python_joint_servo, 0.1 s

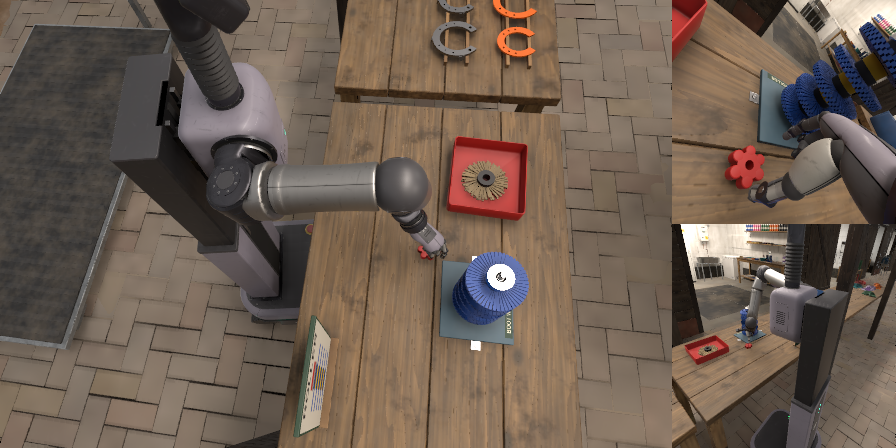R joints 108 10 19 111 52 53 -16, 451 -151 70, 2 2 -100, 72 -70 0, 46, tips 13 -1 105, 12 79 105, 5 37 62, -9 34 55. Torso joints 846. Base. Camera 282 -510 1141, -6 38 -92, 100 -3 -8
arm.servo_j([1.891, 0.171, 0.325, 1.937, 0.914, 0.930, -0.280])
arm.gripper.move(0.046)
arm.move_thumb(0.013, -0.001, 0.105)
arm.move_index(0.012, 0.079, 0.105)
arm.move_middle(0.005, 0.037, 0.062)
arm.move_ring(-0.009, 0.034, 0.055)
torso.move(0.846)
base.move(0.000, 0.000, 0.000)

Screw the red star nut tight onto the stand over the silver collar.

arm.servo_j([1.861, 0.138, 0.333, 1.897, 0.941, 0.922, -0.317])
arm.move_thumb(0.013, 0.000, 0.105)
